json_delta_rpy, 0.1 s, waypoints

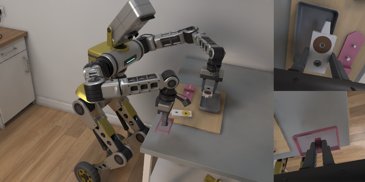R 470 -262 88, 0 0 -100, 24 -97 0, 13. L 524 121 81, -1 -1 -100, -97 -26 1, 47. Base. Camera 854 -1129 818, -44 72 -53, 84 55 5

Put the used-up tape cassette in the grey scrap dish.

{"right": {"position": {"x": 0.2, "y": 0.3, "z": 0.7}, "rotation": {"roll": 0.0, "pitch": -0.3, "yaw": 0.0}, "grip": 0.00}, "left": {"position": {"x": 14.5, "y": 3.9, "z": -7.1}, "rotation": {"roll": -0.3, "pitch": -0.5, "yaw": -1.6}, "grip": 0.34}, "base": {"forward": 0.2, "left": 0.0, "turn_left": 0.0}}
